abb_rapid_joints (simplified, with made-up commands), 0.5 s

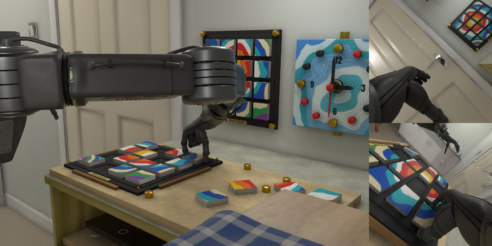R joints 91 39 -104 75 129 -59 -68, 565 -144 42, 0 0 -100, 0 100 0, 35, tips 13 6 105, 13 69 105, 6 38 53, -8 34 48, -18 33 43. L joints -21 53 22 129 22 -32 37, 499 379 130, 71 0 -71, -71 0 -71, 81, tips 13 10 103, 18 -89 104, 3 -90 105, -11 -90 102, -24 -88 86. Torso joints 625. Base. Camera -187 -801 344, 72 66 -21, 68 -74 -1
T_ROB_R: MoveAbsJ [90.8,39.0,-103.8,74.7,128.9,-59.0,-68.3], v10, fine, tool0;
T_ROB_R: g_MoveTo 34.6;
T_ROB_R: Set_thumb [13.0,6.4,104.7];
T_ROB_R: Set_index [12.5,69.0,105.1];
T_ROB_R: Set_middle [5.6,38.1,52.7];
T_ROB_R: Set_ring [-8.1,33.9,47.9];
T_ROB_R: Set_little [-18.5,33.5,43.3];
T_ROB_L: MoveAbsJ [-21.4,53.1,22.3,128.7,21.6,-32.5,36.9], v10, fine, tool0;
T_ROB_L: g_MoveTo 80.6;
T_ROB_L: Set_thumb [12.7,10.3,103.3];
T_ROB_L: Set_index [17.7,-89.0,104.2];
T_ROB_L: Set_middle [3.3,-89.5,105.2];
T_ROB_L: Set_ring [-10.5,-90.1,102.1];
T_ROB_L: Set_little [-23.6,-87.9,85.7];
Set_torso [624.9];
Set_base [0.0,0.0,0.0];

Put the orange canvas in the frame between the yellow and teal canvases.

T_ROB_R: MoveAbsJ [95.1,44.8,-103.2,80.7,127.4,-59.9,-61.8], v80, fine, tool0;
T_ROB_R: g_MoveTo 38.2;
T_ROB_R: Set_thumb [13.0,4.4,104.7];
T_ROB_R: Set_index [12.5,74.0,105.1];
T_ROB_R: Set_middle [5.6,37.6,57.2];
T_ROB_R: Set_ring [-8.1,34.4,50.9];
T_ROB_R: Set_little [-17.5,32.5,46.3];
T_ROB_L: MoveAbsJ [-21.4,53.1,22.4,128.7,21.5,-32.5,36.9], v10, fine, tool0;
